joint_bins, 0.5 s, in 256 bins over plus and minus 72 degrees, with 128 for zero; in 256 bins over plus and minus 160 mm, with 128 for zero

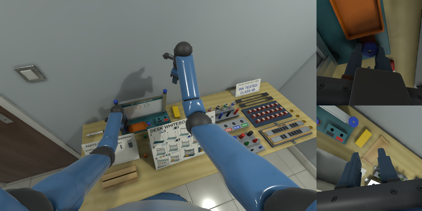R joints -11 50 75 -3 -108 128, 718 -107 395, 29 0 -96, 84 -48 26, 33. L joints 4 27 52 0 -80 -103, 582 248 39, 0 0 -100, -99 15 0, 27. Torso joints 749. Base. Head 0 52. Camera 105 0 918, 62 0 -78, 0 -100 0

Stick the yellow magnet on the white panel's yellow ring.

128 128 128 128 128 128 88 128 129 126 128 129 80 113 128 128 128 128 128 128
